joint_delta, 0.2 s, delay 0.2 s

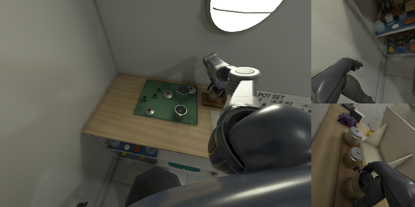R joints 51 79 -107 22 73 -98 130, 415 -630 883, -1 0 -100, -92 -39 0, 77, tips 15 0 125, 24 92 125, 6 92 125, -10 40 65, -22 40 57. L joints -35 -54 21 75 12 9 20, 140 363 601, 0 0 -100, -100 -10 0, 96, tips 15 12 123, 21 -106 124, 4 -106 125, -13 -107 122, -28 -104 102. Torso joints 606. Base. Camera 99 -30 1459, 55 -25 -80, -41 -91 0

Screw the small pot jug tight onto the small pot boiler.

R505504501509499497503499t500501500i500501500m500500500r500501505l501500502
